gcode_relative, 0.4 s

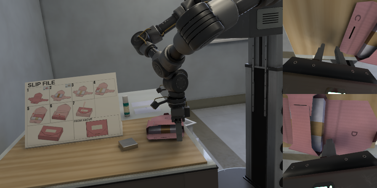R 349 -91 25, 26 15 -95, -3 -99 -17, 0. L 420 143 44, 2 5 -100, -37 -93 -5, 34. Base. Camera 755 966 432, -23 -94 -23, -96 26 -10

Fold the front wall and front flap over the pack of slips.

T1 G91 G1 X0.1 Y-0.4 Z-1.4
T2 G91 G1 X0.6 Y0.3 Z-1.4
